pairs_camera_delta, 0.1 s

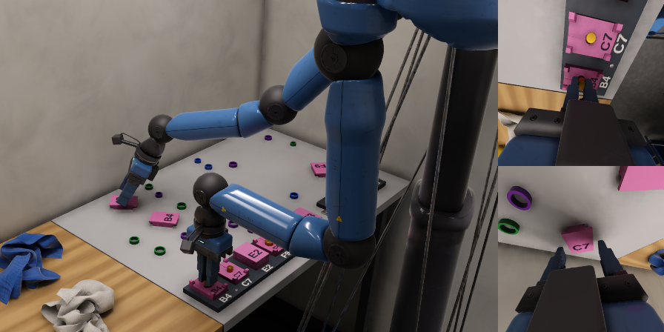R -340 75 1829, -52 77 37, 6 47 -88, 63. L -92 249 1505, -6 89 46, 78 33 -54, 13. Base. Camera 966, 5 -89 -46

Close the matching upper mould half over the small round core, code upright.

R: position x=-1 y=+10 z=+5 grip=-20 | L: position x=+0 y=+5 z=+3 grip=-6 | base forward=+0 left=+0 turn_left=+0.0
